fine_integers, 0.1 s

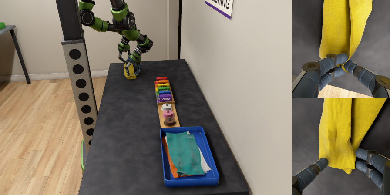R 225 76 28, -25 -8 -96, 91 32 -26, 47, tips 0 -31 144, 12 33 146, -12 32 146. L 218 276 47, 10 0 -99, -99 5 -10, 0, tips 0 13 142, 12 2 144, -12 1 143. Base. Camera 2 -1469 737, 17 85 -50, 97 -23 -5
22498,7554,2806,-17161,-24177,3182,4650,0,-3119,14448,1151,3262,14624,-1152,3221,14613,21785,27602,4697,-21144,22220,-1132,0,0,1254,14242,1151,206,14444,-1151,112,14293,0,0,0

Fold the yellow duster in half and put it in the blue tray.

22695,7669,2673,-17164,-24182,3169,3772,0,-2221,14305,1151,2484,14525,-1152,2442,14514,21795,27610,4694,-21137,22213,-1129,0,0,-808,13114,1152,1971,13345,-1151,1432,13573,-2,-5,0
